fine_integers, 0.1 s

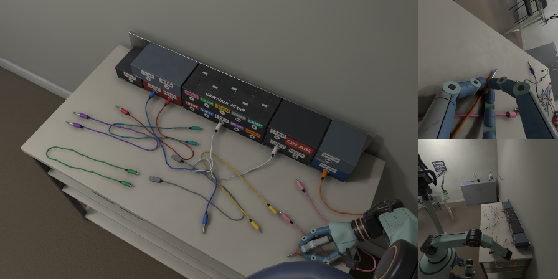R 427 100 16, -56 60 -57, 44 80 41, 9, tips 0 -12 145, 8 4 144, -12 10 146. Base. Camera 64 225 1046, 46 24 -86, 49 -87 2
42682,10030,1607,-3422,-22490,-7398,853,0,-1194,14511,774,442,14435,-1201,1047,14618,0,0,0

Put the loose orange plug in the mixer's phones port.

42784,9976,2317,-3424,-22521,-7405,0,0,-1111,14483,763,424,14400,-903,434,14385,21,2,-2
